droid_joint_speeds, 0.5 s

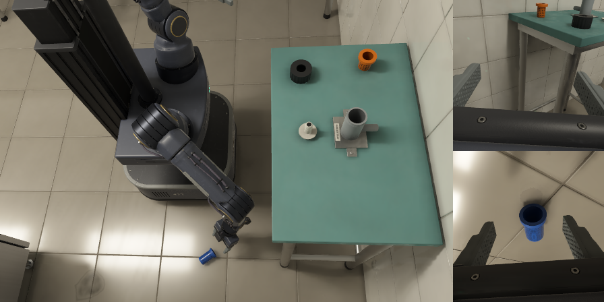R joints 45 101 -15 73 89 -25 18, 186 -430 91, -35 -25 -90, 57 -82 0, 78. L joints 48 -23 -8 143 75 79 43, 315 237 831, 81 -58 -7, -58 -81 -4, 110. Torso joints 191. Base. Camera 399 -706 1721, -11 39 -91, 99 3 -11

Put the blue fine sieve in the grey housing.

[0.12, 0.12, -0.01, -0.21, 0.03, 0.01, -0.15, 0.29, 0.00, 0.00, 0.00, 0.00, 0.00, 0.00, -0.01, 0.00, 0.001, 0.000, 0.000, 0.000]
